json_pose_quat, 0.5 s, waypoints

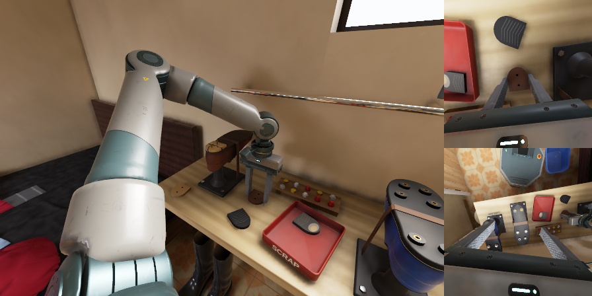R 522 33 1170, 0 0 -100, 0 100 0, 128. L 505 411 776, 0 0 -100, -30 95 0, 57. Base. Head 54 26. Camera 108 76 1210, 53 73 -44, 81 -59 0
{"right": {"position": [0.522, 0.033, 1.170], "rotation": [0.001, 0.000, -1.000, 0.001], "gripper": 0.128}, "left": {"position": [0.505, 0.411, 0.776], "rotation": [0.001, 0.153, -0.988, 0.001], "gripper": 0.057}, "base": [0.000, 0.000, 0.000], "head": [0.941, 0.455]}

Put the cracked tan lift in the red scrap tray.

{"right": {"position": [0.521, 0.033, 1.170]}, "left": {"position": [0.505, 0.411, 0.791], "gripper": 0.074}}
